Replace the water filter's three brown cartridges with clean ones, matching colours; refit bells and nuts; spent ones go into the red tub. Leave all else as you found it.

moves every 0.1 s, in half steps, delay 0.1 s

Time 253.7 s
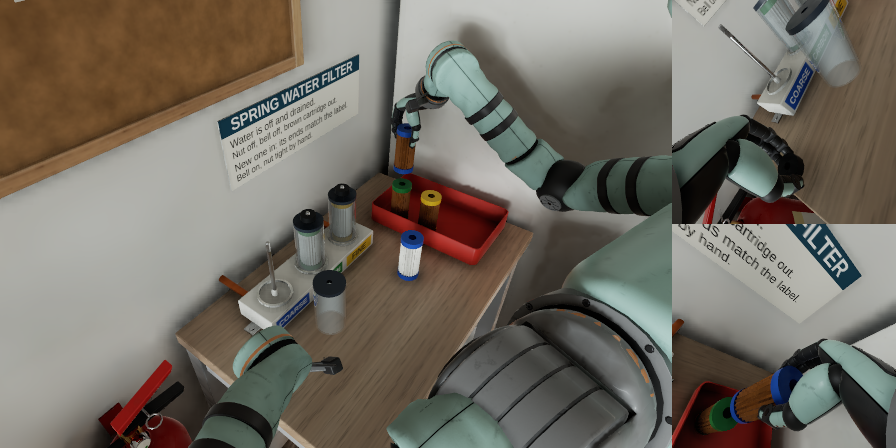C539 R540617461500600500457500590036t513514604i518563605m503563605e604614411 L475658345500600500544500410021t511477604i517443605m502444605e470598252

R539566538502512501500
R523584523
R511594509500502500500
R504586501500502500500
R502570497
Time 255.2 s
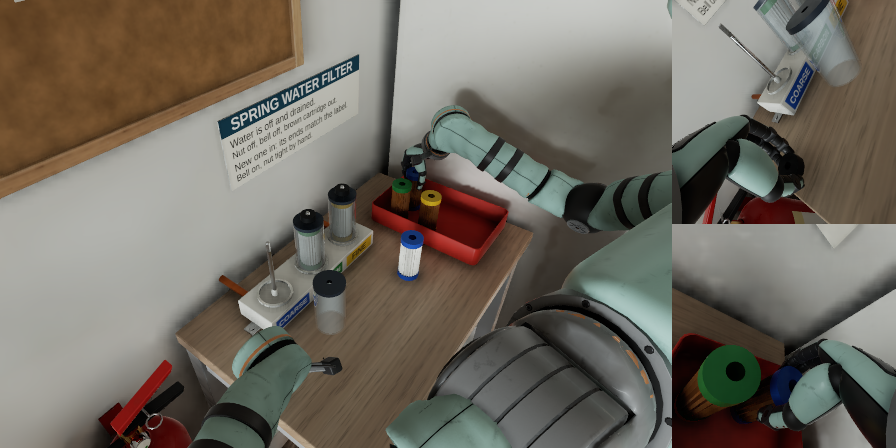C539 R545647467500600500462500592040t513512604i518564605m503565605e615623407 L475658345500600500544500410021t511477604i519444605m503444605e470599252

R501492498t500498500i500502500m500502500
R502466497t500495500i500506500m500505500e498488509
R502440497t500490500i500511500m500510500
R501430483500498500500t500490500i500512500m500511500
R498436463500494500500
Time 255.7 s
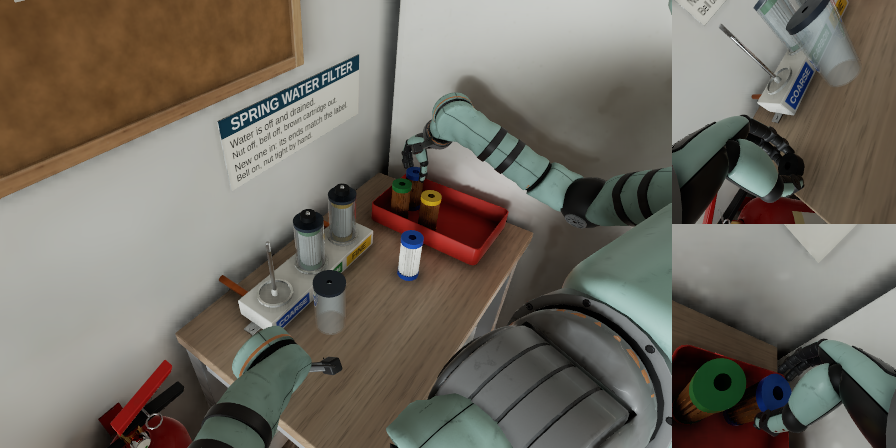C539 R545635464500600500461500592062t513502605i518576605m503576605e614621409 L475658345500600500544500410021t511477604i519444605m503444605e470598252

R493462437500488500500m500504500 Lt504480493i498516494
R489488413500482500500
R489500400500478500500
R488504395498478499500
R486506393498478499500e498532460
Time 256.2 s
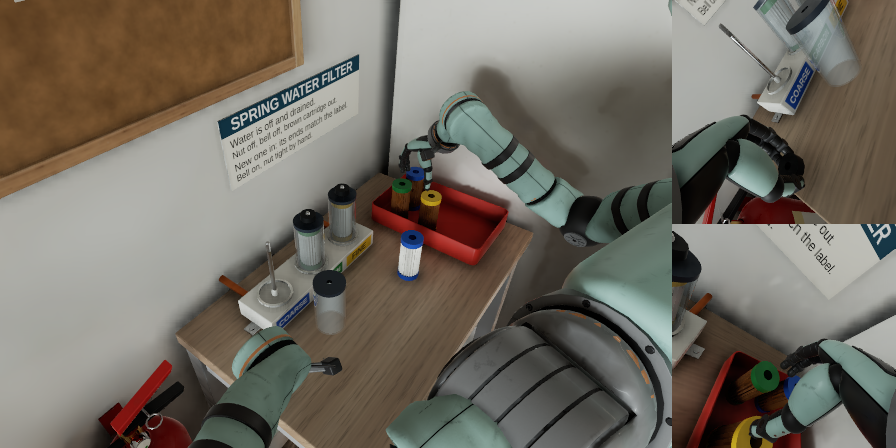C539 R542633443500600501447499585066t513500605i518578605m503578605e613629400 L475658344500600500544500410021t512478604i517444605m503445605e470598252

R486506393498478499500e500526464
R486506393498478499500e504518478
R487506396497478500500e505512484
R490504411497482500500e506506495
R494502430497486500500e503500500
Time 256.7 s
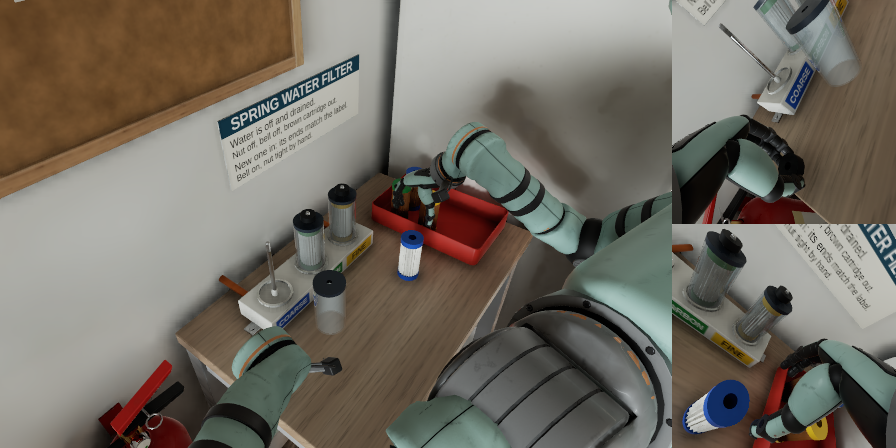C539 R537635414500600501431499572066t513500605i518578605m503578605e614634394 L474658344500600500544500410021t512478604i517444605m503445605e470599252

R498502460498492499500
R501500486
hold
hold
R501530498497498500500t500503500i500497500m500497500
